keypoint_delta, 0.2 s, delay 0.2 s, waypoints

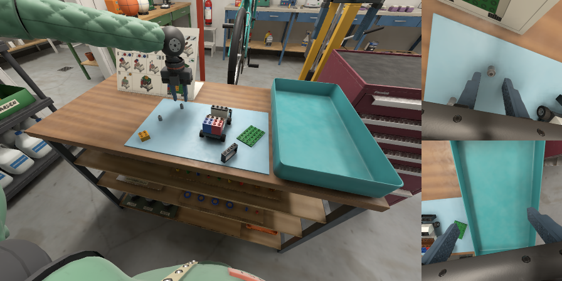R 377 120 555, 0 100 0, 99 0 -11, 110. L -129 357 593, 0 100 -1, 99 0 -12, 36. Camera 417, 0 72 69, 100 0 0

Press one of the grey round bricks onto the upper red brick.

R500500500500500500500500500 L498506501500501502500501502
